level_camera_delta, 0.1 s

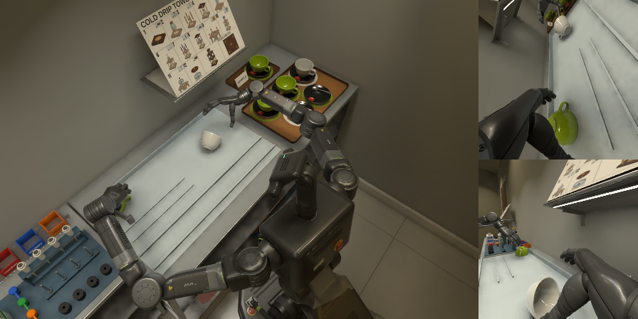R -91 1151 1038, -44 65 -62, -88 -45 15, 96, tips 15 -19 119, 21 113 120, 4 113 121, -13 114 118, -28 110 98. L -461 1185 620, -28 96 9, -29 0 -96, 96, tips 15 21 118, 21 -114 119, 4 -115 120, -13 -115 116, -28 -110 98. Base. Camera 1284, 0 81 58, 100 0 0

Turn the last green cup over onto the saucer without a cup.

R489536490501498501499t500499500i500500500m500500500r500500500l500502499 L471524525500500500500t500501499i500500500m500499499r500500500l499497497 B500500500
